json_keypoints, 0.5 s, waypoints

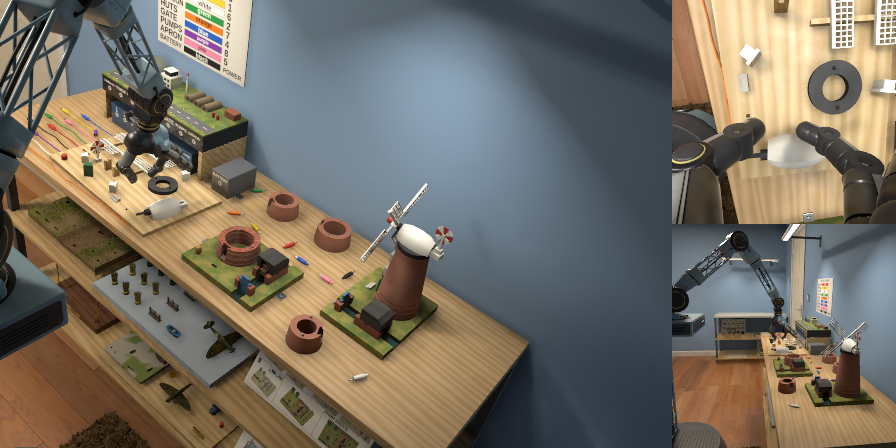R 690 327 114, 8 20 -98, 98 -19 4, 32, tips 0 -32 175, 30 125 157, 0 23 177, -30 125 157. Base. Camera -250 -865 1106, 70 41 -58, 60 -78 18
{"arm": {"points": [679.9, 302.4, 231.4, 664.2, 331.6, 113.2, 715.7, 321.6, 115.5], "thumb": [0.0, -32.4, 175.3], "index": [30.3, 124.8, 157.0], "middle": [0.0, 23.4, 177.1], "ring": [-30.3, 124.7, 157.1]}, "base": [0.0, 0.0, 0.000]}

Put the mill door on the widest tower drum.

{"arm": {"points": [645.5, 522.6, 217.1, 641.5, 545.3, 96.3, 680.0, 508.0, 100.0], "thumb": [0.0, -30.2, 176.0], "index": [30.3, 125.6, 156.9], "middle": [0.0, 27.1, 177.9], "ring": [-30.3, 125.0, 156.6]}}
